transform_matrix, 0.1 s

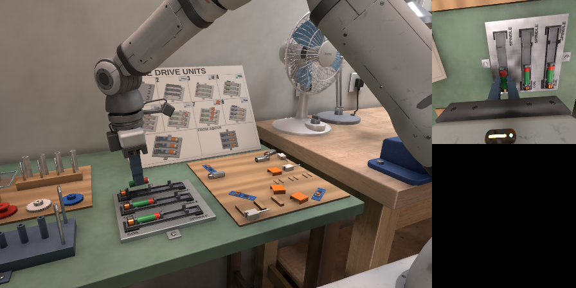R 501 389 893, 1 -8 -100, -100 -6 0, 13. Camera -95 420 1172, 89 -32 -33, -34 -94 0
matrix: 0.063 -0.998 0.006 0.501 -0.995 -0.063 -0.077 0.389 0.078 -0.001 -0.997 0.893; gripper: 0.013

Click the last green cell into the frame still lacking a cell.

matrix: 0.063 -0.998 0.006 0.501 -0.995 -0.063 -0.078 0.390 0.078 -0.001 -0.997 0.890; gripper: 0.000
